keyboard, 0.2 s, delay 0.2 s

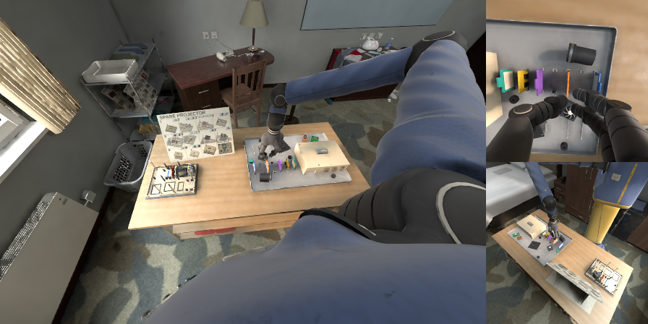R 149 722 595, 0 100 0, -99 0 -11, 6, tips 0 -10 176, 15 19 178, -15 18 178. Base. Head -26 53. Camera 1646, 0 80 60, 100 0 0

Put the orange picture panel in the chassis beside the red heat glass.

> f8 s3 z9 thumb 0 -10 0
